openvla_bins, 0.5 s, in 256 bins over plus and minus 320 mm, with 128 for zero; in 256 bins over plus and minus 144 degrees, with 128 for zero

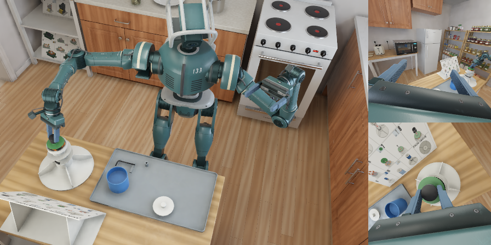R -592 67 1426, -16 87 47, -80 -39 46, 38. L 280 -80 1163, -76 52 -40, -64 -48 60, 110. Base. Camera 1394, 4 -65 -76

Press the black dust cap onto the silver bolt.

129 129 128 130 125 130 66 128 128 128 128 128 128 255 128 128 128
